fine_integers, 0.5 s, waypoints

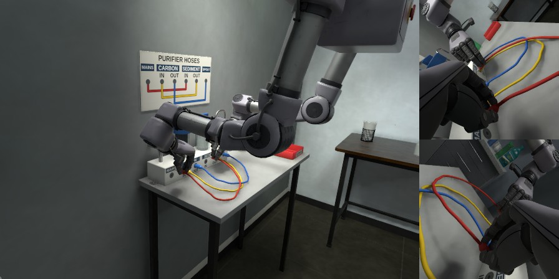R 446 -53 71, 26 26 -93, -18 96 22, 7, tips 14 34 123, 21 58 125, 5 55 124, -12 43 55, -28 40 51. L 445 147 72, 26 -23 -94, 5 97 -23, 7, tips 13 -35 124, 21 -57 126, 5 -56 126, -12 -44 55, -28 -40 51. Base. Camera -129 755 421, 58 -76 -27, -79 -62 4
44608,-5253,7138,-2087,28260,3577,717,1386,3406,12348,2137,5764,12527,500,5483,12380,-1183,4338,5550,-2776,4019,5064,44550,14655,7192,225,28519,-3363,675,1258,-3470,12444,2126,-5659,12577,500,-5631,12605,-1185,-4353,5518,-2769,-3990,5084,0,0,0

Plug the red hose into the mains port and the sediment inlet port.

44966,-5418,5171,-2256,28264,3617,0,1953,6280,11113,2042,4007,11813,500,4068,11538,-1163,4347,5550,-2740,3972,5088,44887,14677,5181,225,28522,-3357,0,1915,-6995,10739,2024,-3835,11776,500,-3825,11602,-1163,-4291,5555,-2734,-3942,5104,0,29,0
